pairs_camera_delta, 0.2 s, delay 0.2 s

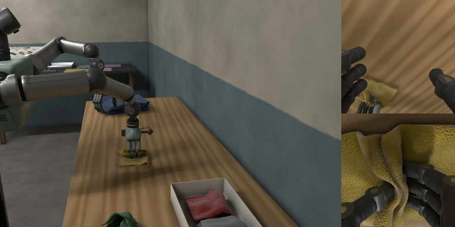R -182 203 1579, 0 96 27, 17 27 -95, 13, tips 0 -13 142, 23 13 145, 0 17 146, -23 14 145. L -349 -38 1760, 18 93 31, 68 -34 65, 79, tips 0 49 145, 23 -48 147, 0 -48 147, -23 -48 147. Base. Camera 674, 0 -96 -29

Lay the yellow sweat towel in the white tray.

R: position x=-1 y=+4 z=+1 rotation rx=+0.2 ry=-0.2 rz=+0.2 grip=+13 thumb thumb_x=+0 thumb_y=-10 thumb_z=+3 index index_x=+0 index_y=+8 index_z=+2 middle middle_x=+0 middle_y=+3 middle_z=+1 ring ring_x=+0 ring_y=+7 ring_z=+1 | L: position x=+0 y=+0 z=+0 grip=+1 thumb thumb_x=+0 thumb_y=+0 thumb_z=+0 index index_x=+0 index_y=+0 index_z=+0 middle middle_x=+0 middle_y=+0 middle_z=+0 ring ring_x=+0 ring_y=+0 ring_z=+0
